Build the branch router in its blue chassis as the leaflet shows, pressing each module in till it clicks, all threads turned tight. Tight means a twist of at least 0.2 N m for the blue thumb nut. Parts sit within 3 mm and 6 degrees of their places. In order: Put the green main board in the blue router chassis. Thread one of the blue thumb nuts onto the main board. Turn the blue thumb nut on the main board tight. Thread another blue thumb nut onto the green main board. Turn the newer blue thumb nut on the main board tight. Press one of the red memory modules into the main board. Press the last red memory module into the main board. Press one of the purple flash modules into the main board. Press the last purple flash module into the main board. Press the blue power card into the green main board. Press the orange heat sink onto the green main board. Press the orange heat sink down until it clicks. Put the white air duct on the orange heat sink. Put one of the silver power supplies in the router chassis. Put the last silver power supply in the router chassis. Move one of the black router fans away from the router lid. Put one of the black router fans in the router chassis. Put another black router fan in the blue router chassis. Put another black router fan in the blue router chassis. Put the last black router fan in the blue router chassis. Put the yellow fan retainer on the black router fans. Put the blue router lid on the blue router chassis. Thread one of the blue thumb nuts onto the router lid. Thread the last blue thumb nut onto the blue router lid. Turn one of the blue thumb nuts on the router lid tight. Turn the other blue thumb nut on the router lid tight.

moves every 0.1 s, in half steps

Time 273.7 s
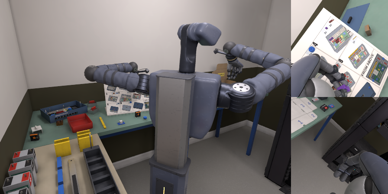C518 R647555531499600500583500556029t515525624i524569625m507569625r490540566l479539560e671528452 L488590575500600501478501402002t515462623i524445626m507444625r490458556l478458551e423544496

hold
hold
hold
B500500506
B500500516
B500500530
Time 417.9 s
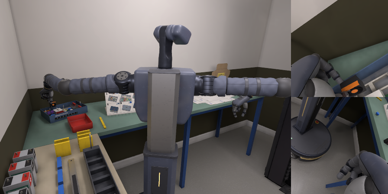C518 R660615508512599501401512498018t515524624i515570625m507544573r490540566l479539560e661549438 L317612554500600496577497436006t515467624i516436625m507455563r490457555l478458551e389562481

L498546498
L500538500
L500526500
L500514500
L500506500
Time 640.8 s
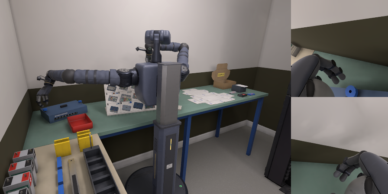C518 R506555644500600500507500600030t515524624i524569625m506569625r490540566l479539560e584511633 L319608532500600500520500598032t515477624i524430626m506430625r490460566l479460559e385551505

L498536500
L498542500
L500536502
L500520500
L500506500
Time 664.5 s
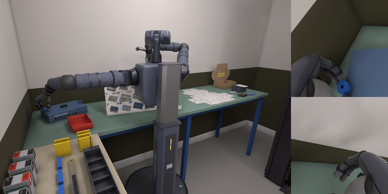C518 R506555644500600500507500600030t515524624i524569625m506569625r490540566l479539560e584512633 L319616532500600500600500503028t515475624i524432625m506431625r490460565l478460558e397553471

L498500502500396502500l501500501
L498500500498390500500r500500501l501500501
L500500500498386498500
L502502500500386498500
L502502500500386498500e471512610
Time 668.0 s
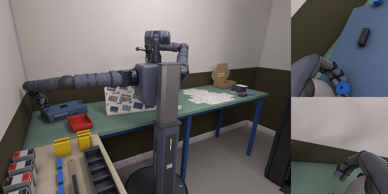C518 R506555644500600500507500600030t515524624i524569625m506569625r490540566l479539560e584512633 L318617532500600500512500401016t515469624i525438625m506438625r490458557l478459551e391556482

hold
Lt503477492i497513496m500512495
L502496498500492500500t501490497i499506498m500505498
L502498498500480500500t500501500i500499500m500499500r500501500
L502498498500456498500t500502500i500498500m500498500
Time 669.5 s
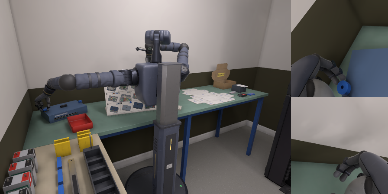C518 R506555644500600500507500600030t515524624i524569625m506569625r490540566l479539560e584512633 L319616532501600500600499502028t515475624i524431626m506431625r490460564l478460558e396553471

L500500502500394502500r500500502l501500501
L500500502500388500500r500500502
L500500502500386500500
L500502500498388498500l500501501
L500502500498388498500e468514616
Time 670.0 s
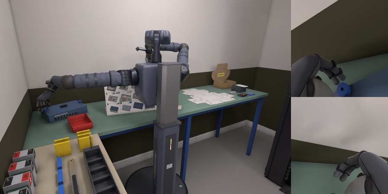C518 R506555644500600500507500600030t515524624i524569625m506569625r490540566l479539560e584512633 L318617532500600500551500586028t515475624i524431626m506432625r490460566l479461559e387557492

L502500500500396498500
L502496502500436500500
hold
hold
hold
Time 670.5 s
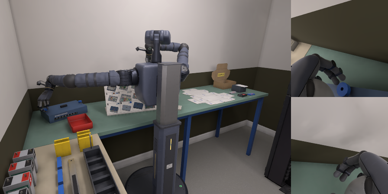C518 R506555644500600500507500600030t515524624i524569625m506569625r490540566l479539560e584512633 L318616532500600500515500599029t515475624i524431626m506432625r490460566l479461560e384559507

L500500500500512500500t500496500i500506500m500504500
L500500500500526500500t501500500
L500500500500546500500t500501500i500506499m500504500
L500498498500568500500i500506499m500504500
L500498498500590500500i500501500m500504500
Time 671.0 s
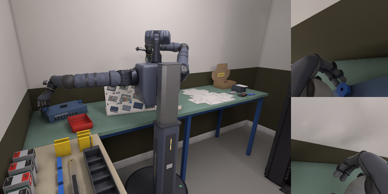C518 R506555644500600500507500600030t515524624i524569625m506569625r490540566l479539560e584512633 L318616532500600500553500585023t515476624i524438625m506437625r490460566l479461560e386558497

L502500500500604500500m500504500
L502500502500612500500m500504500
L502498502502612498500t501494499i499503499m500501499
L502498502502608498500t501484496i499509497m500505497r500500498l500499498e535486426
L502500502502604500500t502474492i498515495m499510495r500500497l501500497
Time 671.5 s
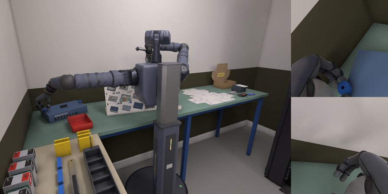C518 R506555644500600500507500600030t515524624i524569625m506569625r490540566l479539560e584512633 L318617532501600500600499500017t515471623i524436626m506440624r490460565l478461559e395553474

L502500502502592500500t502475491i498517494m499511494l501499497
L504498502502578500500i497518494m499512495r500500497l501499497
L504498502500572500500t504477492r500500497
L504498502500570500500l500500498e500510498
L504500502500570498500r500500497l500500498
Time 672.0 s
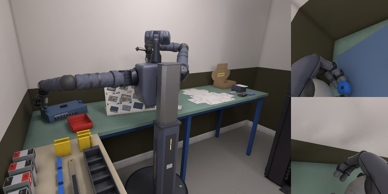C518 R506555644500600500507500600030t515524624i524569625m506569625r490540566l479539560e584512633 L318617532499600499576500435016t514469623i524436626m505441624r490460561l479460555e398553468

L504500500500570498500
L504500500500574498500r500499497l500499498
L506500500500580498500
L506500500500582498500
L506498500500558498500t506477491i497519493r499499499l500499498
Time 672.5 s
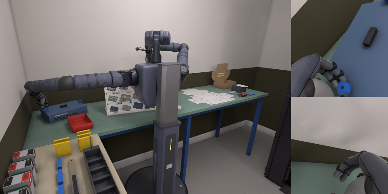C518 R506555644500600500507500600030t515524624i524569625m506569625r490540566l479539560e584512633 L318617533499600500517500401015t513470623i524437626m505441624r490459557l479459552e392556479

L506498498500526498500
L506498498
Lr500499499
Lt505480493i497516494m500510495
L506498498500492498500t502491498i499507498m500504498
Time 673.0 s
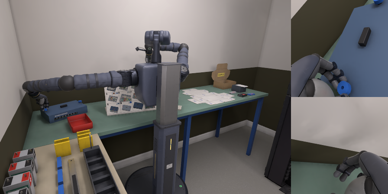C518 R506555644500600500507500600030t515524624i524569625m506569625r490540566l479539560e584512633 L318617533499600500512500401016t514470623i524437626m505441624r490458556l478458551e391556482

L506498498500480498500t500501500i500499500m500499500r500501501
L506498496500456498500t500502500i500498500m500498500
L506500496498434498500t501503500i500497500m500498500
L504500496500426498500t501504500i500496500m500497500
L502500498500426498500m500499499e521492461
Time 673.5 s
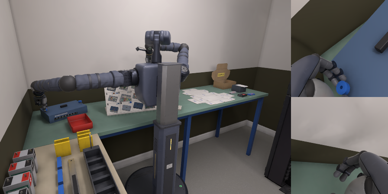C518 R507555644500600500507500600030t515524624i524569625m506569625r490540566l479539560e584512633 L318616532500600500557500418025t514474623i525433626m505434626r490459557l478458551e396554472

L500502500500428498500t500501500
L500500502500428500500
L500500500500430500500
L500498500502430500500i500499500m500498500r500500501l500501501
L500500500500424500500t501500500r500500502
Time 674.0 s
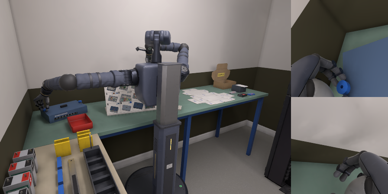C518 R506555644500600500507500600030t515524624i524569625m506569625r490540566l479539560e584512633 L319616532500600500595500470027t514474623i525431626m505434625r490459557l478459551e398552468

L500500502500412500500l500501502
L498500502500402500500t501500501i499500500m501498501r500501504l501501503
L498500500500396500500r500501504
L498500500498390500500r500500504l501502503
L500500500498386500500i500501499r500500504l500501505e462522594
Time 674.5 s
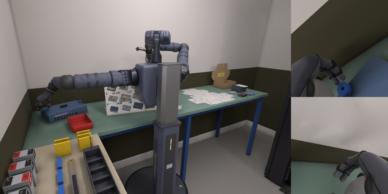C518 R506555644500600500507500600030t515524624i524569625m506569625r490540566l479539560e584512633 L318616532500600501581500558028t514475624i524431626m506432625r490460563l479461555e391555482

L502500502498386500500t501500500r500500502
L500500502500386498500r500500502e471514612
L502502502500398498500
L502496502498438500500
L504500498498478498500
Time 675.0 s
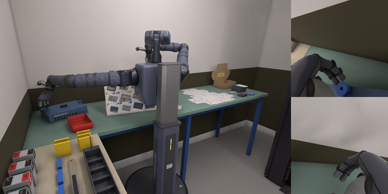C518 R506555644500600500507500600030t515524624i524569625m506569625r490540566l479539560e584512633 L318617533500600500515500599028t515475624i524432625m506432625r490460565l478461559e384559506

Lr500500501
hold
L500500500500502500500i500504500m501505500
L500500502500512500500
L500500500500526500500i500504500m500505500
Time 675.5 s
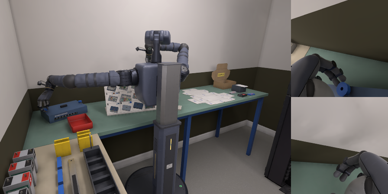C518 R506555644500600500507500600030t515524624i524569625m506569625r490540566l479539560e584512633 L318617532500600500521500598024t515475624i524435625m507436626r490460566l478461559e385559506

L500500498500550500500i500504500m500506500
L500498498500572500500i500504500m500506500
L500498500500592500500i500504500m500501499
L500500502502604500500i500504500m500499499
L502500502502610500500t500492498i499503499m500504498
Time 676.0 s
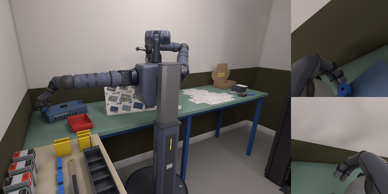C518 R506555644500600500507500600030t515524624i524569625m506569625r490540566l479539560e584512633 L318617532500600500583500555021t516475624i524438626m506439625r490460566l478461559e389556486

L502500502500612500500t501482495i498508497m499510496r500500497l501499498
L502500502500608500500t502474492i497513495m499514495
L504500502502602498500t502474491i497515494m499514494r500500497l501499497
L504500500502590498500i498516494r500500497e521498461
L504500500502578500500m499515493r500500497l500500498
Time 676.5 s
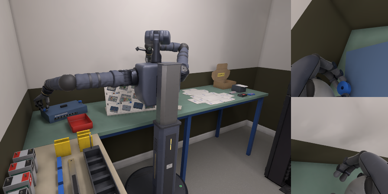C518 R506555644500600500507500600030t515524624i524569625m506569625r490540566l479539560e584512633 L318617532500600500594500467017t516470624i524436626m506441625r490460562l479460556e398552469

L504500500502572500500t501476491i498517494r500500497l500500498
L504500500500568498500m500515493r500500497l500500498
L504500500500568498500
L504500500500568498500r500499497l500499498
L504500500500572498500
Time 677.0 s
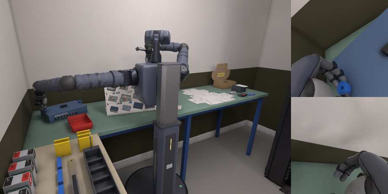C518 R506555644500600500507500600030t515524624i524569625m506569625r490540566l479539560e584512633 L318617532499600500556500417016t516470624i525437625m506441626r490459558l479459553e397554470

L506500498500578498500
L506500498500582498500r499499499l500499498
L506498500500558498500
L506498498500526498500
Lm499515492r500499499
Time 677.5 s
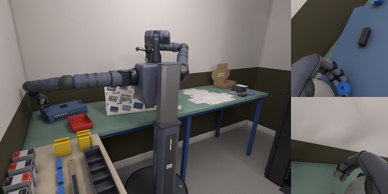C518 R506555644500600500507500600030t515524624i524569625m506569625r490540566l479539560e584512633 L318617533499600501511501401016t516470624i525437625m506441626r490458557l478458551e391556482

hold
Lt501480493i497513495m499514493
L504498496500490498500t500491498i499506499m500506498
L504498496500478498500t500501500i500499500m501500500r500501501
L504500496498456498500t501502500i500498500m501498500
L504502496498436496500t501503500i500497500m500497500
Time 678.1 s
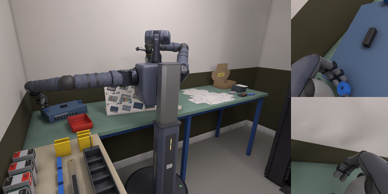C518 R506555644500600500507500600030t515524624i524569625m506569625r490540566l479539560e584512633 L318617533499600500527500404020t514472624i525436626m507438626r490459557l478458551e393555477

L504500496500426498500t501504500i500496500m500497500
L502500496500428498500t500504500i499496500m499494499r500500503l500501503e521494459
L500500500500430498500t500501500m500495498r500501504
L500500502500430500500i499499500l501502506
L500500502500430500500m500499500r500501505l500501503
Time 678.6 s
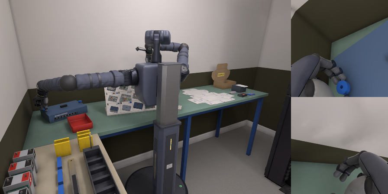C518 R506555644500600500507500600030t515524624i524569625m506569625r490540566l479539560e584512633 L319617532500600499580499440030t515476624i524431626m506430625r490460560l478459554e398553468

L500498500502430500500t500499501r500500504
L500500500500424500500m500501501r500500504l500500502
L498500500500414500500m500501500
L498500502500404500500r500500502
L498500502500396500500l500500502
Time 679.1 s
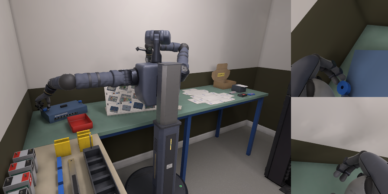C518 R506555644500600500507500600030t515524624i524569625m506569625r490540566l479539560e584512633 L319617532500600501600499510028t515475625i524431626m506431625r490460565l478460558e395553474

L500500500498390500500
L500500500498386500500
L500500500498386500500l501501501
L500502500498386498500e471516612
L502502500500394498500
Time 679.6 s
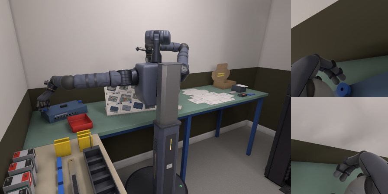C518 R506555644500600500507500600030t515524624i524569625m506569625r490540566l479539560e584512633 L318617532500600500543500590029t515475625i524431626m506431625r490460566l479461560e386558498

L502496502500434500500
L504500500498476498500
hold
hold
L500500500500510500500t500498500i500505500m500504500
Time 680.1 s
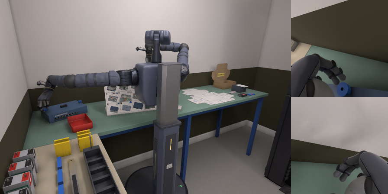C518 R506555644500600500507500600030t515524624i524569625m506569625r490540566l479539560e584512633 L319617532500600500515500599029t515475625i524431626m506431625r490460566l479461560e384559507

L500500500500524500500i500506500m500505500
L500498498500548500500i500506500m500505500
L500498498500570500500i499506500m500505500
L500500498502590500500i499506500m500505500
L502500500502604500500i500502499m500505500
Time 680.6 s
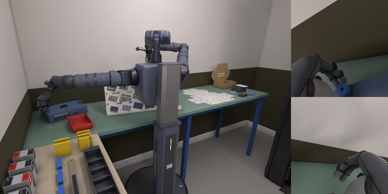C518 R506555644500600500507500600030t515524624i524569625m506569625r490540566l479539560e584512633 L318617532500600500561500579021t516474625i524438626m506438625r490460566l479461560e387557492

L502500502500610500500t499496499i500503499m500501500
L502500502500612500500t500486496i499509497m500504498r500500499l500500499
L502500502502608500500t501476492i497515495m499508495r500500497l500500497
L502500502502604498500t502470489i497519493m499513493l501500497
L502498500502592498500t502472490r500500497e523496459
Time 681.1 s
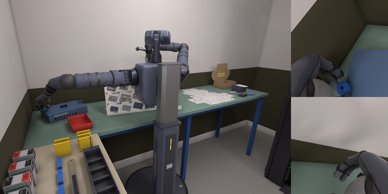C518 R506555644500600500507500600030t515524624i524569625m506569625r490540566l479539560e584512633 L318617532500600499600499491017t516471624i525437626m506440625r490460564l479461557e396552471

L502498500502578500500i496519493r500500497l501499497
L502498500502572500500t503474490
L504498500500570500500r500500497
L502498500500568500500i496520493r500500497l500500498
L502498498500568498500
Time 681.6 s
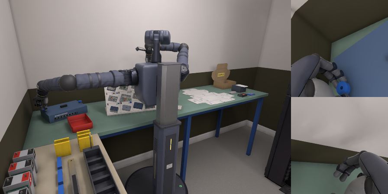C518 R506555644500600500507500600030t515524624i524569625m506569625r490540566l479539560e584512633 L318617532500600499572500430016t515470624i524437626m505440625r490460560l479460554e398553469

L502498498500570498500r500499497l500500498
L502500500500578498500
L504498498500582498500
L504498500502562498500i496521492r499499499l500499499
L504498498502528498500
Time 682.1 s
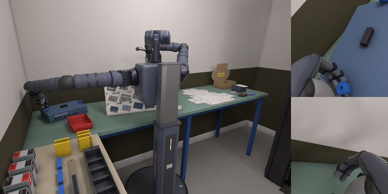C518 R506555644500600500507500600030t515524624i524569625m506569625r490540566l479539560e584512633 L318617533500600500514500401016t515470624i524437626m505440625r490459557l479460552e391555481

L504496498
Lr500498499l500499499
Lt503477492i498519493m500512495r500499499
L504496498500492500500t501489497i499509497m500505498
L504498498500482500500t500501500i499500500m500499500r500501501l500501501
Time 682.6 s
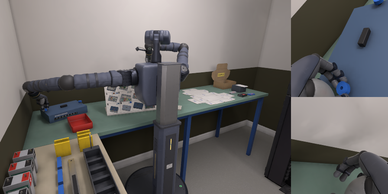C518 R506555644500600500507500600030t515524624i524569625m506569625r490540566l479539560e584512633 L318617533500600500513500401016t514470624i525438626m505440625r490458556l478458551e391555481

L502498496500460500500t500502500i499497500m500498500r500501501
L502498496498436498500t501503500i499497500m500497500
L500500498500426498500t501504500i499496500m500497500
L498500498500426500500i499495499m501496499r500501502l501500502e523492459
L500500500500430500500m501496499r500501504
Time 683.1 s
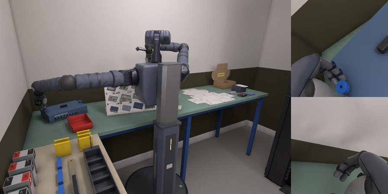C518 R506555644500600500507500600030t515524624i524569625m506569625r490540566l479539560e584512633 L318617532500600499562499421027t514475624i523431626m505433625r490459557l478459552e397553470

L500498502502432500500i500499499m502497499l501501505
L502498502500432500500t501500500m501499500r500500506
L500498502500432500500i501502500l500500503
L498500502500428500500r500500504l500500502
L498500500500418502500l500500502
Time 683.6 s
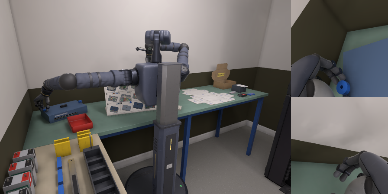C518 R506555644500600500507500600030t515524624i524569625m506569625r490540566l479539560e584512633 L319617532501600500596499473029t515475624i524431626m506431625r490460565l478460557e398551470

L498498500500406502500
L498498502500396500500r500500501
L500500502500390500500
L500502500500388500500
L500502500498388500500e464522598
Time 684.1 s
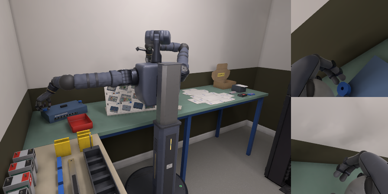C518 R506555644500600500507500600030t515524624i524569625m506569625r490540566l479539560e584512633 L318617532499600501579500562029t515475624i524431626m506431625r490460566l478460559e390556485

L500500500498386498500
L500498502500390498500
L504502502500424498500
L504500502498468498500
hold
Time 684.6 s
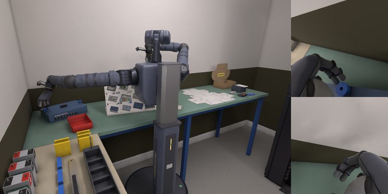C518 R506555644500600500507500600030t515524624i524569625m506569625r490540566l479539560e584512633 L318617533500600500514500599029t515475624i524431626m506431625r490460566l478460559e384560507

L502498498500500500500
hold
L500500500500502500500t500498501i500503500m500502501
L498500500500510500500t500496501i500506500m500504501
L498500498500520500500t500495500m500505500
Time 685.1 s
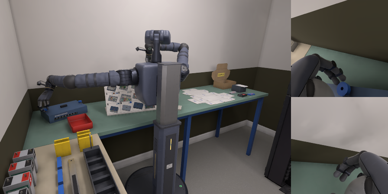C518 R506555644500600500507500600030t515524624i524569625m506569625r490540566l479539560e584512633 L318617532500600500517500599026t515474625i524434626m506433626r490460566l478460559e385560506

L500500498500542500500i500506500m500506500
L500500498500564500500t500499500i500506500m500506500
L500500498500586500500i500501500m500505500
L502500498500602500500t500490497i499505498m500503498r500500499
L502500500502610500500t501478493i498509496m500506496r500500497l501500498
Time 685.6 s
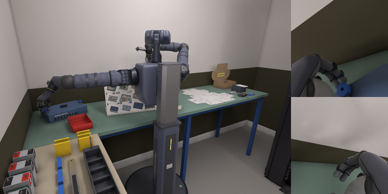C518 R506555644500600500507500600030t515524624i524569625m506569625r490540566l479539560e584512633 L318617532500600499573500568020t516474625i524437626m506440626r490460566l478460559e388556488

L502500502502612500500t502469488i497515494m499510494
Re500502500 L502498500502608500500i497516494r500500497l501500497e537484422
L502498500502604500500i497517494m499511495r500500497
L502498500502594500500t501473490i497518494r500500497l500500498
L502498498500582500500r500500497l500500498
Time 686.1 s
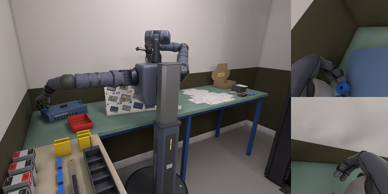C518 R506555644500600500507500600030t515524624i524569625m506569625r490540566l479539560e584512633 L318617532500600500598500478016t516469624i525437626m505439625r490460561l479460556e397552470

L500498500500572498500m500512495r500500497l500500498
L500498500500568498500
L500498498502568500500r500499497l500499498
L502498498502568500500
L502498498500570498500
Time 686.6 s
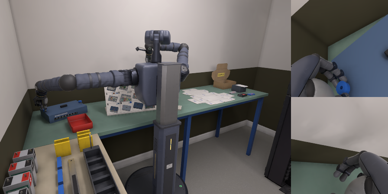C518 R506555644500600500507500600030t515524624i524569625m506569625r490540566l479539560e584512633 L318617532499600500564500423016t515469624i525437626m505438625r490459557l479459552e397553470

L502498498500576498500r499499499l500499499
L502498498500582498500
L502498500500568498500
L502498500500534498500t503475490i496519493r500498499
L502496500500510500500
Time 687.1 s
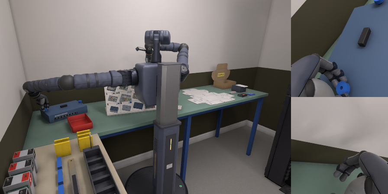C518 R506555644500600500507500600030t515524624i524569625m506569625r490540566l479539560e584512633 L318617532500600500512500401016t515469624i525437626m505439625r490458556l478458552e391556482

L502496498
hold
L502498498500494498500t501487496i498509497m500506497
L502498498500486498500t499500500i500501500m500501500
L502498498500470500500t500501500i500498500m500498500
